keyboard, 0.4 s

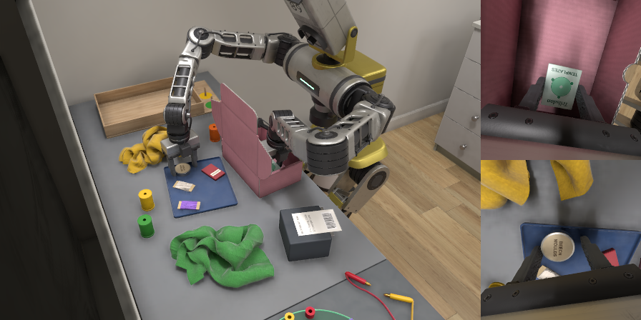R -202 878 1011, 0 100 1, 84 -1 55, 67. L 80 861 990, -11 97 20, 87 0 50, 53. Base. Camera 897, -1 64 77, 100 2 0

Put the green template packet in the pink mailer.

R> f1 L> f13 x2
